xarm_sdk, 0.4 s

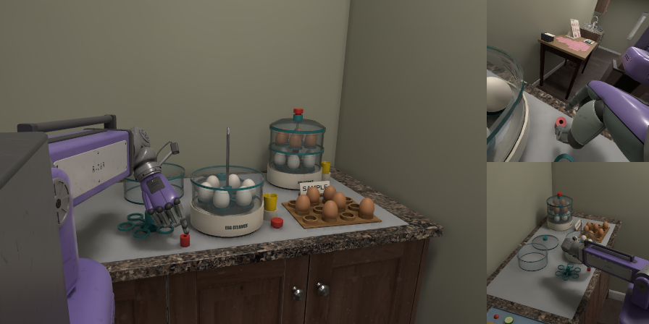R 415 -271 55, 5 -39 -92, -99 -10 -1, 18, tips 15 22 122, 15 73 123, 6 36 87, -8 31 78, -18 32 70. Base. Camera -388 -167 440, 92 -29 -27, -29 -96 3
arm.set_servo_cartesian([415.1, -270.9, 55.3, -179.6, -23.0, -84.3])
arm.set_gripper_position(166)
arm.move_thumb(15.1, 21.6, 121.9)
arm.move_index(15.3, 73.2, 123.2)
arm.move_middle(5.9, 36.2, 86.7)
arm.move_ring(-8.3, 31.2, 78.2)
arm.move_little(-18.3, 32.1, 70.1)
base.move(0.0, 0.0, 0.0)

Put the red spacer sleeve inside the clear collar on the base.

arm.set_servo_cartesian([413.8, -271.7, 48.0, -179.8, -22.7, -85.1])
arm.set_gripper_position(168)
arm.move_thumb(14.9, 21.4, 122.0)
arm.move_index(15.8, 73.2, 123.1)
arm.move_middle(5.9, 36.2, 86.6)
arm.move_ring(-8.3, 31.2, 78.1)
arm.move_little(-18.1, 32.2, 70.4)
